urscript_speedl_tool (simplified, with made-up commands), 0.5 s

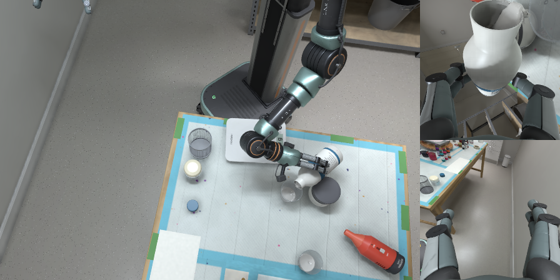R -456 838 781, -7 46 -89, -97 -24 -5, 126, tips 0 -75 146, 12 74 147, -12 74 147. L 342 1049 323, 90 40 -18, -34 89 31, 60, tips 0 40 145, 12 -36 146, -12 -37 147. Camera 1979, 0 93 37, 100 0 0

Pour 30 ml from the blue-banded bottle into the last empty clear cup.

right: speedl(in_tool([0.000, 0.000, 0.000, 0.00, 0.00, 0.00]), a=5)
right: rq_move(0)
right: set_thumb([0.000, 0.000, 0.000])
right: set_index([0.000, 0.000, 0.000])
right: set_middle([0.000, 0.000, 0.000])
left: speedl(in_tool([0.000, 0.000, 0.000, 0.00, 0.00, 0.00]), a=5)
left: rq_move(165)
left: set_thumb([0.000, 0.000, 0.000])
left: set_index([0.000, 0.000, 0.000])
left: set_middle([0.000, 0.000, 0.000])
